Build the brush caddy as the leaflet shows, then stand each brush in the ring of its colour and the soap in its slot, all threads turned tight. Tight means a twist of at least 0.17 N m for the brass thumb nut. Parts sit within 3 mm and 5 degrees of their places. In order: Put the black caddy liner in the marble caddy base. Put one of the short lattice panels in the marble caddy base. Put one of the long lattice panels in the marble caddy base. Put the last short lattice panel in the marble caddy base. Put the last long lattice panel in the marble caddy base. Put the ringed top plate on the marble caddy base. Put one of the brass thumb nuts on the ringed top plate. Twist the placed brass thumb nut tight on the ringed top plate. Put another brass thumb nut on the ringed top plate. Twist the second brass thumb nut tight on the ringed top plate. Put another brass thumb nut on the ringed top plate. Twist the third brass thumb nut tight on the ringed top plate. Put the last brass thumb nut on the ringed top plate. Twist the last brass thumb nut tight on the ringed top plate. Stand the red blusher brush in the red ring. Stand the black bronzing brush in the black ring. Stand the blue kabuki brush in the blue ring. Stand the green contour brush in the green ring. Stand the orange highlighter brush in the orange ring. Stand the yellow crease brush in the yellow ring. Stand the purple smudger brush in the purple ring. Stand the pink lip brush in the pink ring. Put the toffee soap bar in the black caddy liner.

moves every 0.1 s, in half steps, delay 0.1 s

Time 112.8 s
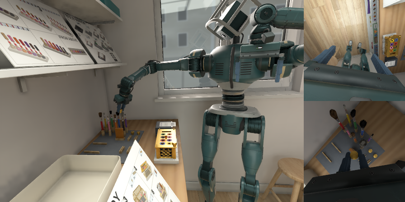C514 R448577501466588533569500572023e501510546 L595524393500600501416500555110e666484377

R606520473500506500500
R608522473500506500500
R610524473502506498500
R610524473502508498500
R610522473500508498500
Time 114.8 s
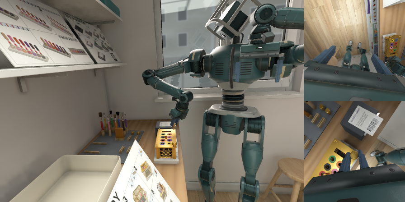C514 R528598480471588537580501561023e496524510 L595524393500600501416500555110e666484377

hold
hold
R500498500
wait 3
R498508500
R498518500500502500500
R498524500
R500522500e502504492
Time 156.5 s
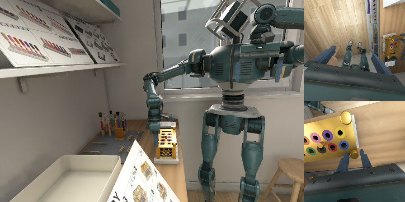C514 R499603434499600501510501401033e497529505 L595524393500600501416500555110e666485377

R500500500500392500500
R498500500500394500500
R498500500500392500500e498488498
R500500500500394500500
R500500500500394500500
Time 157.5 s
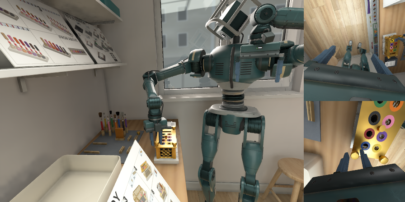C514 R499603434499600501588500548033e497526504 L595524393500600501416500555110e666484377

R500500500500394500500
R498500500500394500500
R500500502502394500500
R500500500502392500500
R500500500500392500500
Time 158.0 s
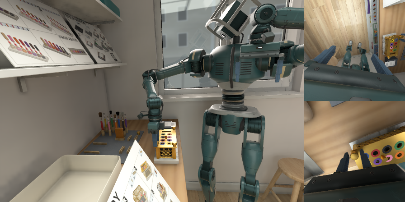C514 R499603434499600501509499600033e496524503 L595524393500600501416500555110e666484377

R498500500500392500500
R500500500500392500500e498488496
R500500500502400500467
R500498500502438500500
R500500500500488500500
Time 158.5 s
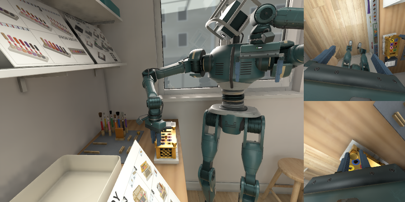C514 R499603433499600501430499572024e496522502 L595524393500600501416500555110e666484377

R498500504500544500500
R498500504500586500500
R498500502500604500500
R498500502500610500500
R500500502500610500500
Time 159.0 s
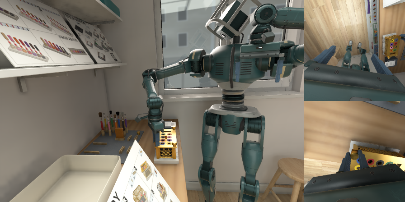C514 R499603434499600501493499600023e496524503 L595524393500600501416500555110e666484377

R500500502498608500500
R500500500498608500500
R500500500498608500500e500502502
R500500500498608500500
R498500500498608500500
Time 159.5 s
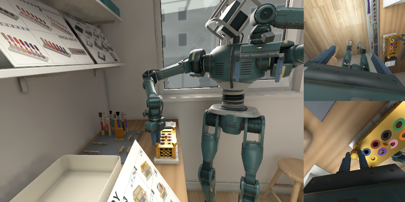C514 R499603434499600501579500561023e496525503 L595524394500600501416500555110e666484377

R498500498498606500500
R498500498500608502500
R498500498500608502500
R498500498500608502500
R498500498498606502500e500502502
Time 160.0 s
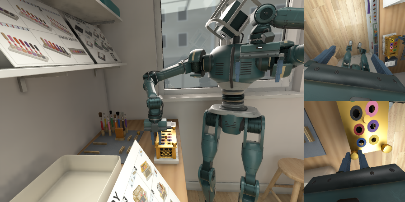C514 R499603434500600501595501468023e497528504 L595524394500600501416500555110e666484377

R496500498498608502500
R496500498500608502500
R496500498500610502500
R496500498500608502500
R496500498500606502500
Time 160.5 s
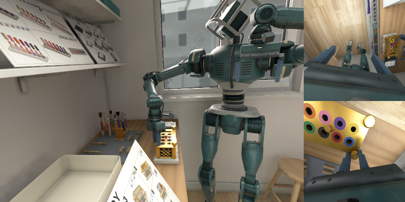C514 R499603434500600501526501403023e497529505 L595524393500600501416500555110e666484377

R496500500500608502500
R496500500500608502500e500502500
R496500500500608500500
R496500500500608500500
R496500502500608500500
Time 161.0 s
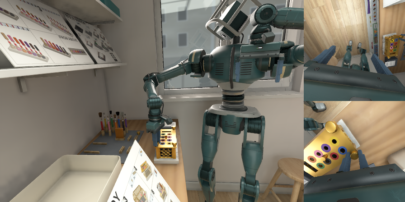C514 R499603434500600500434500425023e498531505 L595524393500600501416500555110e666485377

R496500502500600500500
R496500502502564500500
R498500502502524500500
hold
hold
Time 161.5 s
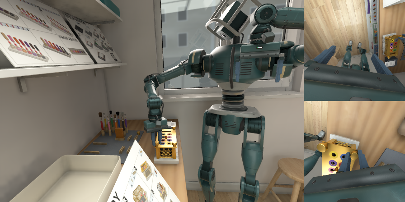C514 R499603433499600500407500464023e498532505 L595524393500600501416500555110e666485377

R498500502502498500510
R498500502502488500500
R500500502500452500500
R502500500500414500500
R500500500500396500500
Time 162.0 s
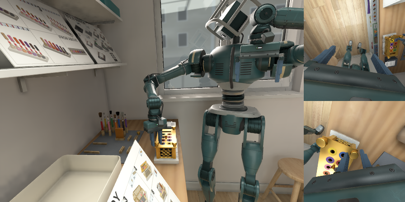C514 R499603434499600501423500436033e498532505 L595524393500600501416500555110e666485377

R500500500500394500500e496486496
R498500500500394500500
R500500500500392500500
R500500500500392500500
R500500500500394500500
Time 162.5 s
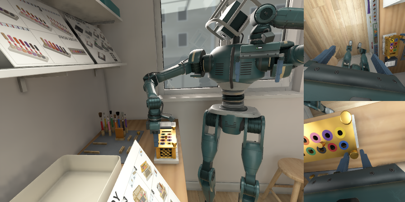C514 R499603434499600501510501401033e497529505 L595524393500600501416500555110e666485377

R498500500500392500500
R500500500500392500500
R500500500500392500500
R500500500500394500500e498488498
R500500500500394500500
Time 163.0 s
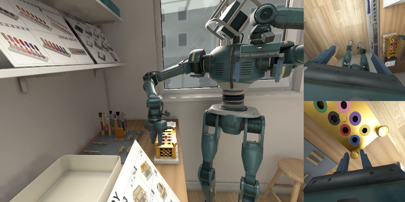C514 R499603434499600501588501453033e497528504 L595524393500600501416500555110e666484377

R500500500500392500500
R500500500500392500500
R500500500500392500500
R500500500500392500500
R500500500500392500500
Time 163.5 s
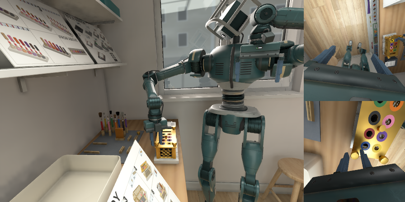C514 R499603434499600501588500547033e497526504 L595524393500600501416500555110e666484377

R498498500500392500500
R498498500502392500500e498490496
R500500500502392500500
R500500500500394500500
R500500500500392500500
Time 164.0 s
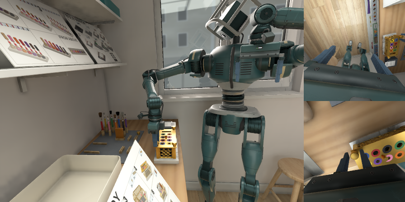C514 R499603434499600501509499600033e496524503 L595524393500600501416500555110e666484377

R500500502500392500500
R500500500502394500500e498488498
R498500500502402500467
R500500498500438500500
R502500500500486500500
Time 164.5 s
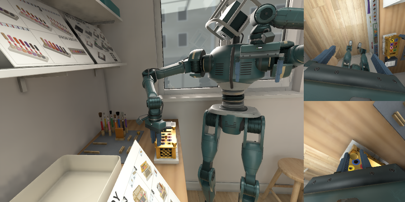C514 R499603433499600500431499572024e496523502 L595524393500600501416500555110e666485377

R498500504500542500500
R498500504500586500500
R500500502500606500500
R500500502500610500500
R500500502500608500500
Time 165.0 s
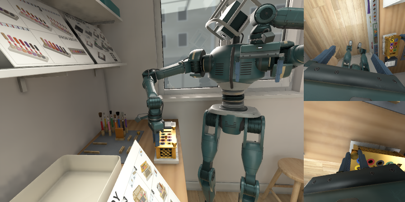C514 R499603434499600501493499600023e496524503 L595524393500600501416500555110e666485377

R500500502500608500500
R500500500498608500500e500500502
R500500500498608500500
R500500498498606500500
R500500498498608500500
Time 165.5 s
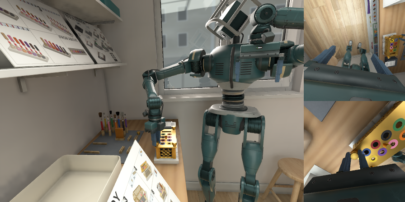C514 R499603434499600501585500553023e496525503 L595524394500600501416500555110e666484377

R500500498498608500500
R500500498498608502500
R498500496498608502500
R498500496498608502500
R498500496498608502500e500502500
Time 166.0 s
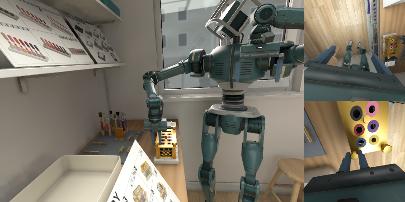C514 R499603434500600501595501468023e497528504 L595524394500600501416500555110e666484377

R496500496500608502500
R496500498500606502500
R496500498500608502500
R496500498500608502500
R496500498500608502500
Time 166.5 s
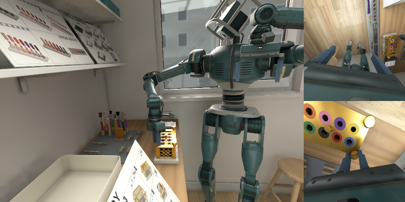C514 R499603434500600501525501403023e497529505 L595524393500600501416500555110e666485377

R496500498500608502500
R496500500500606502500
R496500500502608502500e502504500
R496500500502608502500
R496500502502608502500
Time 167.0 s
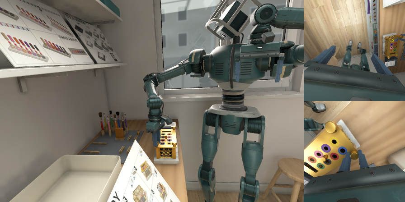C514 R499603433499600500433500425023e498531505 L595524393500600501416500555110e666484377

R496500502500600500500
R496500502500562500500
R498500502502524500500
hold
hold
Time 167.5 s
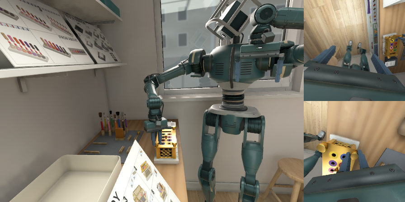C514 R499603433499600501406499465023e498533505 L595524393500600501416500555110e666484377

R498500504500498500510
R498502504500488500500
R500502502502450500500
R500500500502412500500e496488494
R500498498500392500500
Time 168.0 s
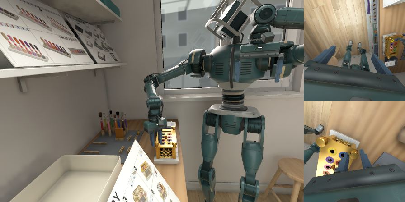C514 R499603434499600501423500436033e498531505 L595524393500600501416500555110e666485377

R500500500500388500500
R500500500500388500500
R500500500500390500500
R500500500500390500500
R500500500500388500500
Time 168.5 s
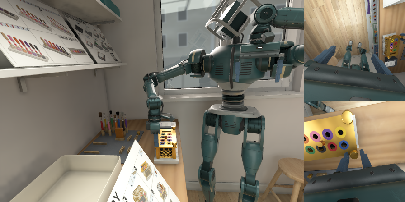C514 R499603434499600501515501401033e497530505 L595524393500600501416500555110e666485377

R498500500500388500500e496484496
R498500500500388500500
R500500500500390500500
R500500500500388500500
R500500500500388500500
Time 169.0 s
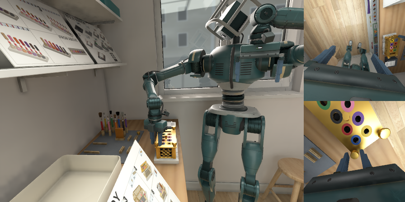C514 R499603434499600501592501461033e497527504 L595524393500600501416500555110e666485377

R500500500500388500500
R500500500500388500500
R500498500500390500500
R500498500500388500500
R500500500500388500500
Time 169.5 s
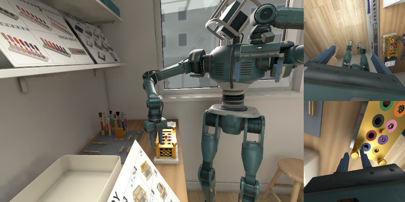C514 R499603434499600501581500558033e496526504 L595524393500600501416500555110e666485377

R500500502502390500500e498488496
R498500500502388500500
R498500500500388500500
R500502500500390500500
R500500500500390500500
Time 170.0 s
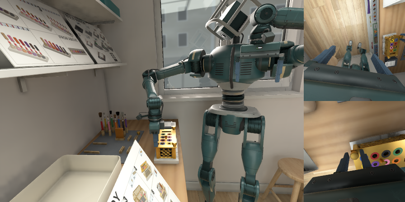C514 R499603434499600501493499600033e496524503 L595524393500600501416500555110e666485377

R500500500502388500500
R500500500502388500500
R500500500500388500500
R500500500500390500500e498486496
R500500500502396500467
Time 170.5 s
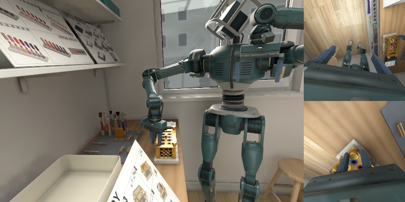C514 R499603434499600501411499546033e496522503 L595524393500600501416500555110e666485377

R500498500500436500500
R500500502500486500500
R496500502500544500500
R496500502500588500500
R496500502500608500500
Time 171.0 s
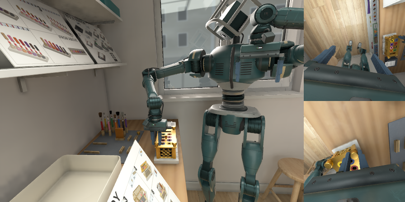C514 R499603433499600500413499549023e496522502 L595524393500600501416500555110e666485377

R496500502500610500500
R498500502500612500500
R498500502500612500500
R498500502500614500500
R498500502500612500500
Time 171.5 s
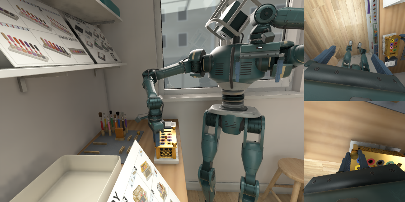C514 R499603434499600501494499600023e496524503 L595524393500600501416500555110e666485377

R498500500500610500500
R498500500500610500500e500500502
R498500500498610500500
R498500500500610502500
R498500500500608502500
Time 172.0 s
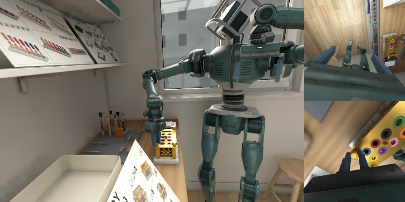C514 R499603434500600501581500558023e496525503 L595524393500600501416500555110e666485377

R498500500500610502500
R498500498498610502500
R498500498498610502500
R498500498498608502500
R498500498500610502500e500500500
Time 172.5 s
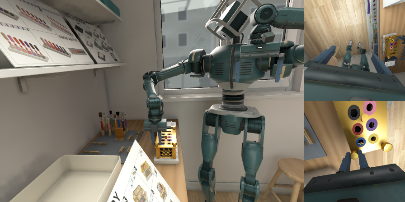C514 R499603434500600501593501463023e497528504 L595524394500600501416500555110e666485377

R498500498500610502500
R498500498500610502500
R496500498500610502500
R498500500500612500500
R500500500500612500500
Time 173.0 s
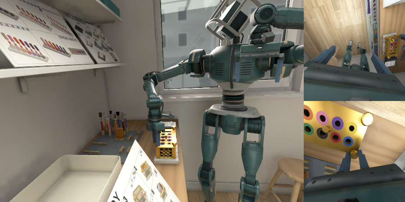C514 R499603434499600501510501401024e497529504 L595524393500600501416500555110e666485377

R502500500500608500500
R502500500500592500500
R502500500500568500500
R500500500500548500500
R500500500500534500500
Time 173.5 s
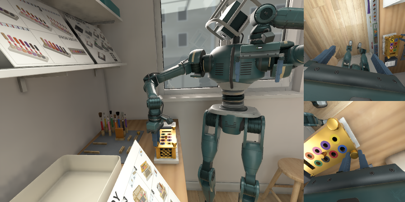C514 R499603434499600501449500414023e498531505 L595524393500600501416500555110e666485377

R500502500500520500500
hold
R500502500500504500500
hold
R500502500500502500510
hold
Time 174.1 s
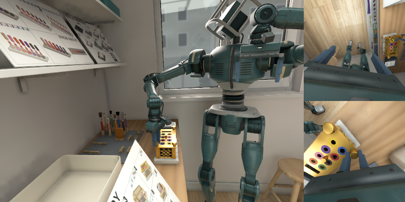C514 R499603434499600501444500417026e498531505 L595524393500600501416500555110e666485377

hold
hold
R500496500
R500482500
R498462500
R496438508500502500500e490468514
